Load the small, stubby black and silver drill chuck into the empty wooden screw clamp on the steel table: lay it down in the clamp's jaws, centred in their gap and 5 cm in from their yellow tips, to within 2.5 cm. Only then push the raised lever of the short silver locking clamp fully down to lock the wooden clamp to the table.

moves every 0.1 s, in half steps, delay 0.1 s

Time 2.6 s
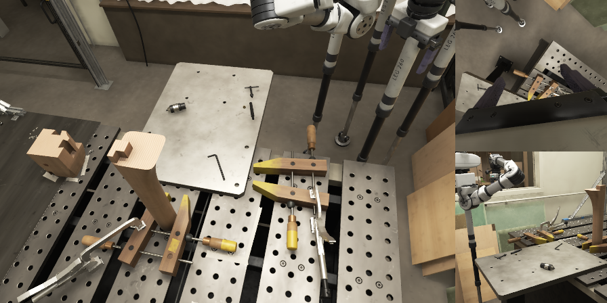C554 R601640421500600500551500414110e517608442

hold
R491502503500502500500
R481506505500504500500
R459510511500508500500
R436516517500514500500
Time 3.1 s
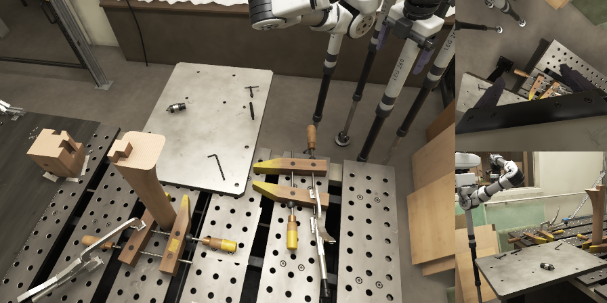C554 R598640422500600500549500413110e515609443

R415522523500520500500e444532596
R400526527500524500500e444524632
R393528530500528500500e454510665
R393528532500530500500e471506674
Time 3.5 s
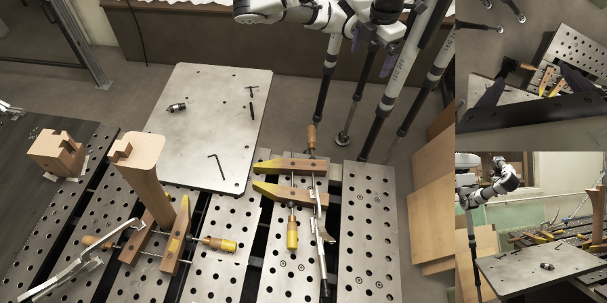C554 R580645427500600500536500407110e505616461

R393530532500532502500e492502671
R391530529502534502500e506504660
R391530529502536500500e520504650
R391530529500536500500e527512633
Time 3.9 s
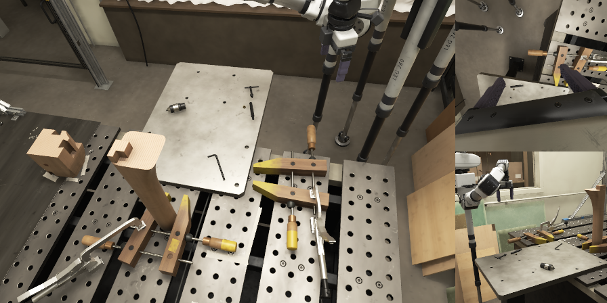C554 R558651433500600500514500401110e502617496

R393532530500538502500e537504620
R393532530500538502500e537508598
R393532530500540502500e530520581
R393532528500540502500e533508567
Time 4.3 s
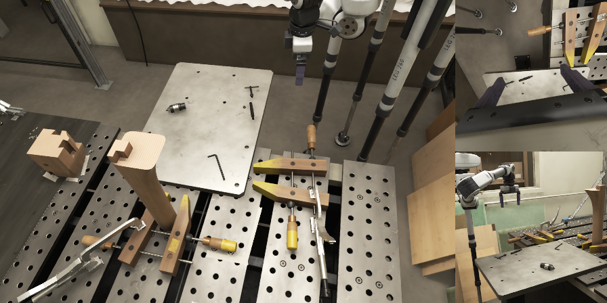C554 R536658439501600500487500401110e509619521

R393534528500540502500e538492560
R396534526502540502500e530492546
R396536526500540500500
R396536526500540500500
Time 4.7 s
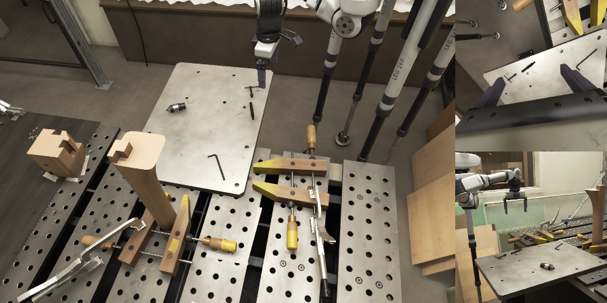C554 R515665445500600500460500409110e515620533

R395538528500540502500
R396538526502540502500
R396540526502540502500
R396542524500538500500
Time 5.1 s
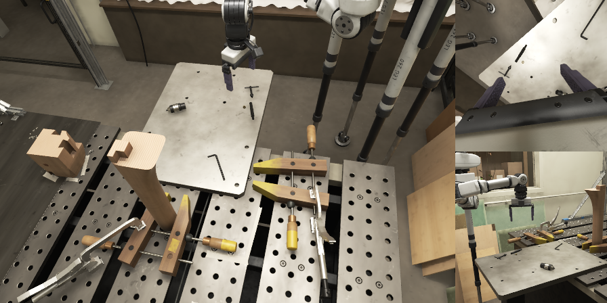C554 R494673450501600500436501424110e517624537

R396542526500538502500
R396544524500536502500
R396546524500536502500
R396548524500534500500
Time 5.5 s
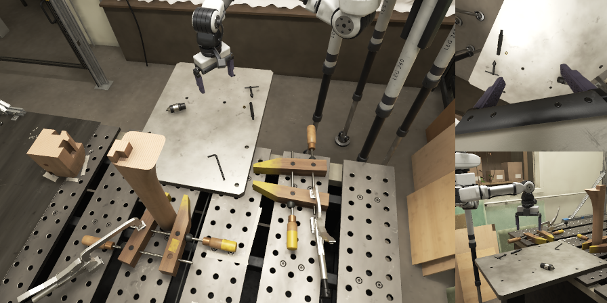C554 R472681456501600500418500443110e515628536

R398550522502532502500
R398550522502532502500
R401554521500530502500
R403556521500526502500
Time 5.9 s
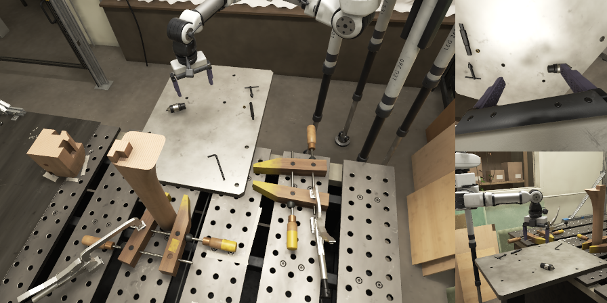C554 R451691462501600500407501464110e510634532

R411554519500520502500
R426548515500516500500
R443538510
R461528503502504502500
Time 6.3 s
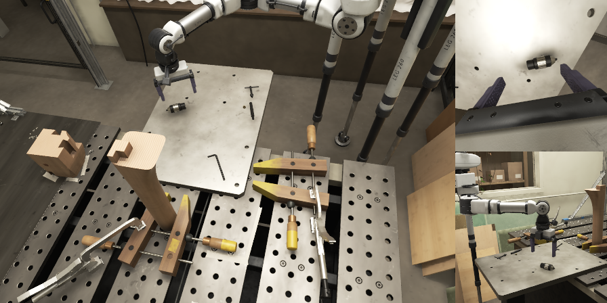C554 R433703467501600500403501477110e505641522

R478516498
hold
hold
hold
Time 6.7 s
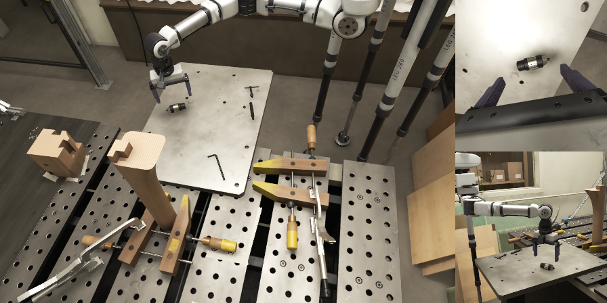C554 R430705467500600500402500478110e504643520

hold
hold
R498508498
R497520495498498500500
R495538493
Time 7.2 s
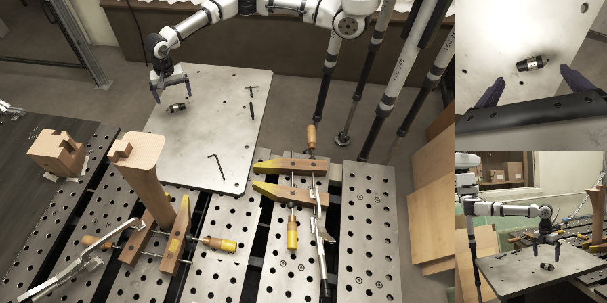C554 R430706467500600500402500478110e503643520

R496548491
R497550493
R498544498
R498532500
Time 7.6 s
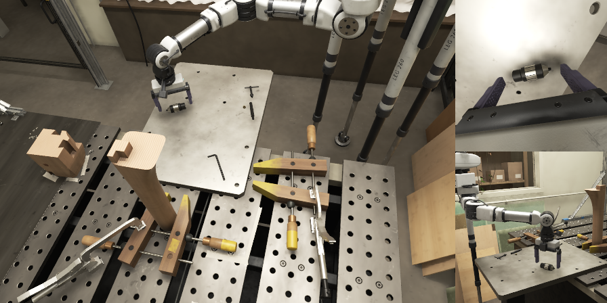C554 R429716465500600500403500477110e503648518

R500520500
R500508500
hold
R500500500
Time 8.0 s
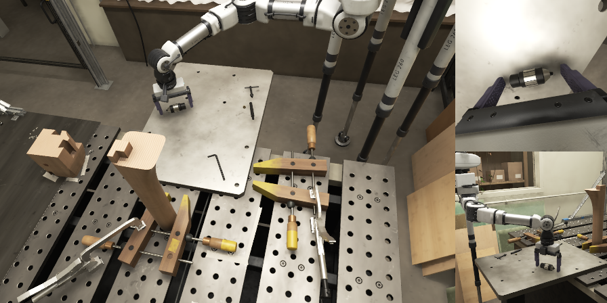C554 R429719465500600500403500477110e503650518

hold
R500500500500500500460
R500500500500500500460
R500500500500500500460
hold
R500500500500500500460
R500500500500500500460
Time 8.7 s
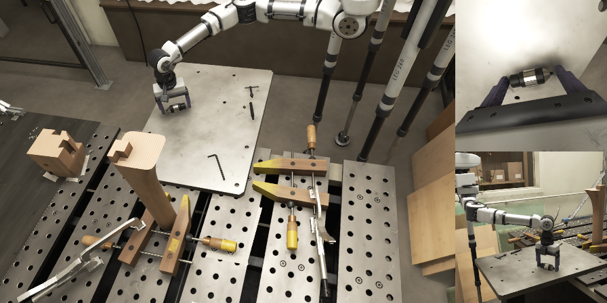C554 R429719465500600500403500477086e503650518

R500500500500500500460
R500500500500500500490
R500500500500500500490
R500500500500500500490
R500498500
R502488498
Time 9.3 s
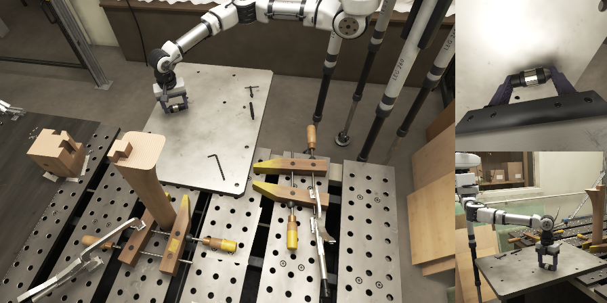C554 R429719465500600500403500477070e503650518

R505472495
R513450486
R525434476500502500500
R544432457500506500500
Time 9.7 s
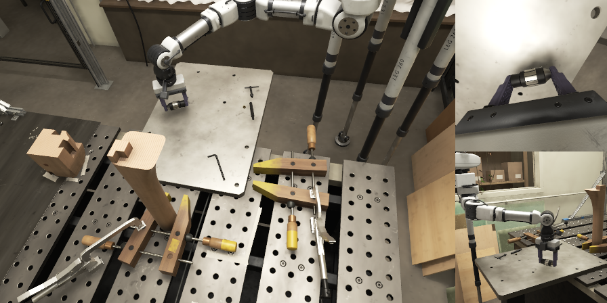C554 R431712463500600500403500477070e503647518

R563440442500510500500
R576460428500512500500
R581478423500512500500
R583492421500512500500
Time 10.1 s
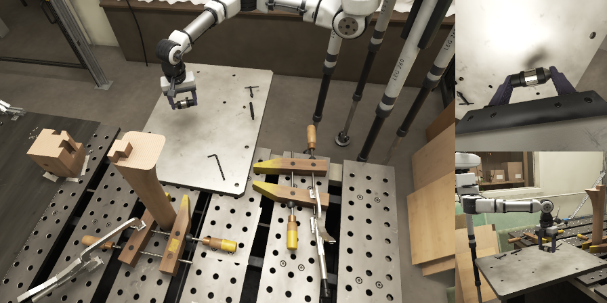C554 R447701449499600500401499485070e504639520

R583496421500512500500
R583498419500514500500
R583498419500514500500
R583500421500514498500
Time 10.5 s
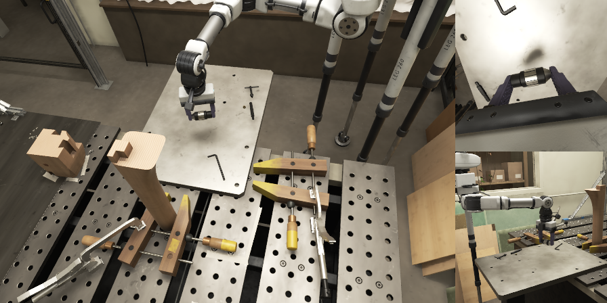C554 R462701435499600500400499494070e503638517

R583500421500514498500e487504461
R583500421500516500500
R583498419500514500500
R583498421500514500500
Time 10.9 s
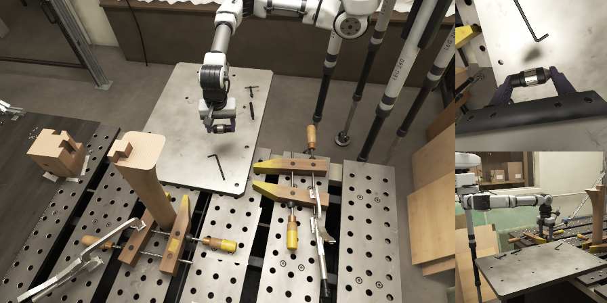C554 R481701417500600501400499505070e499637505

R583498421498514500500
R583502421498512500500
R583504421500510500500
R583512423500510500500
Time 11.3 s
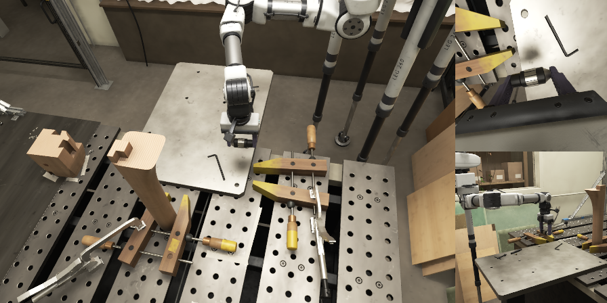C554 R496702403500600500401500513070e497636495

R580520427500510500500
R568530437
R554534451
R534530468
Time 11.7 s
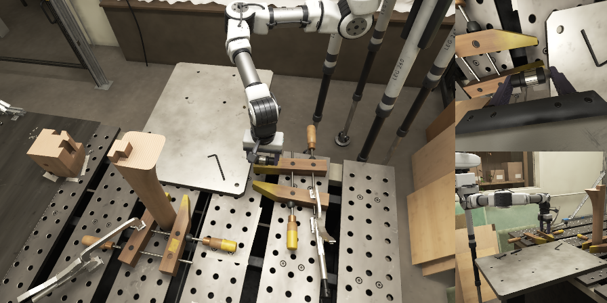C554 R512708388500600501402500519070e497639476

R520522481
R510510492
R503502496
hold
